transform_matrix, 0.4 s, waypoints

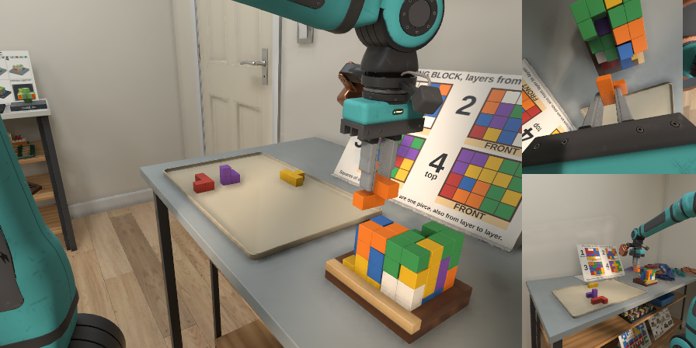R 449 -257 129, 1 1 -100, -93 36 0, 21. Camera -19 -463 321, 68 64 -35, 68 -73 0
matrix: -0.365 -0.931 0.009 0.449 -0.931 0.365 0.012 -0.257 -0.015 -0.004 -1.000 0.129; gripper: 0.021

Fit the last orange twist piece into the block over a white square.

matrix: -0.260 -0.966 -0.003 0.436 -0.966 0.260 0.000 -0.290 0.001 0.002 -1.000 0.148; gripper: 0.000
